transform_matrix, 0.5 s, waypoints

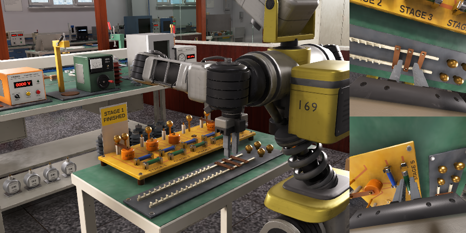R 407 -253 73, 0 18 -98, -100 -2 0, 12. L 268 -56 49, 0 1 -100, 2 -100 -1, 28. Base. Camera -460 820 483, 73 -63 -27, -66 -75 -3
right matrix: 0.019 -1.000 -0.003 0.407 -0.984 -0.020 0.175 -0.253 -0.175 -0.001 -0.985 0.073; gripper: 0.012
left matrix: 1.000 0.016 0.001 0.268 0.016 -1.000 0.008 -0.056 0.001 -0.008 -1.000 0.049; gripper: 0.028
base: 0.000 0.000 0.000

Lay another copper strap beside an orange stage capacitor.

right matrix: 0.014 -1.000 -0.005 0.408 -0.985 -0.015 0.174 -0.256 -0.174 0.003 -0.985 0.069; gripper: 0.000
left matrix: 1.000 0.007 0.000 0.269 0.007 -1.000 -0.001 -0.056 0.000 0.001 -1.000 0.043
